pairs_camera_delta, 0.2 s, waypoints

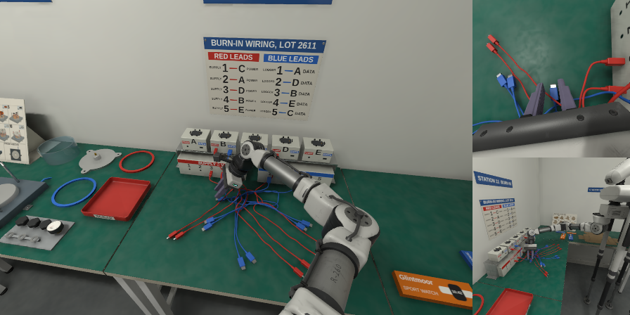R -69 132 806, -55 69 47, -12 -62 77, 26. Base. Head 7 39. Camera 657, 0 -78 -63

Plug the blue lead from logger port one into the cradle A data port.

position x=-2 y=+5 z=+4 rotation rx=+0.2 ry=+0.3 rz=+0.1 | base forward=+0 left=+0 turn_left=+0.0
